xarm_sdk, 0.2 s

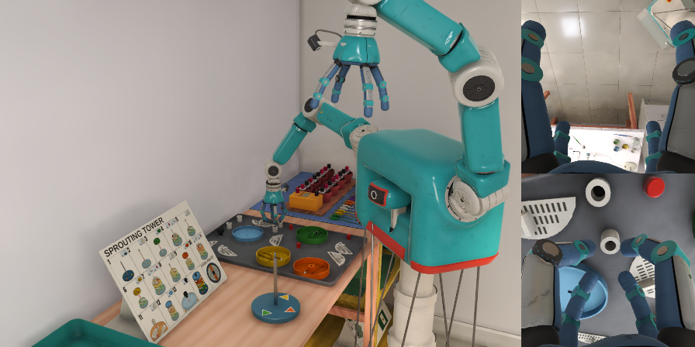R 244 -654 61, 0 0 -100, 16 99 0, 34, tips 0 -24 123, 24 0 123, 0 24 123, -24 0 123. L 395 333 716, 10 0 -100, 0 -100 0, 126, tips 0 73 123, 73 0 123, 0 -73 123, -73 0 123. Base. Camera 839 1264 916, -26 -91 -31, -96 28 -2
right.set_servo_cartesian([244.3, -654.3, 60.6, -180.0, -0.2, 170.7])
right.set_gripper_position(231)
right.move_thumb(0.0, -24.2, 122.9)
right.move_index(24.1, 0.0, 123.0)
right.move_middle(0.0, 23.5, 123.0)
right.move_ring(-24.1, 0.0, 123.0)
left.set_servo_cartesian([395.0, 333.4, 716.1, -179.9, -5.7, 0.0])
left.set_gripper_position(850)
left.move_thumb(0.0, 72.7, 123.1)
left.move_index(72.8, 0.0, 123.1)
left.move_middle(0.0, -72.8, 123.1)
left.move_ring(-72.8, 0.0, 123.1)
base.move(0.0, 0.0, 0.0)

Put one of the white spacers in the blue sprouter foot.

right.set_servo_cartesian([242.4, -656.9, 58.8, -179.8, -0.2, 170.6])
right.move_thumb(0.0, -23.8, 123.2)
right.move_index(23.9, 0.0, 123.1)
right.move_middle(0.0, 23.9, 123.1)
right.move_ring(-23.9, 0.0, 123.1)
left.set_servo_cartesian([394.5, 333.7, 716.1, -179.9, -5.6, 0.0])
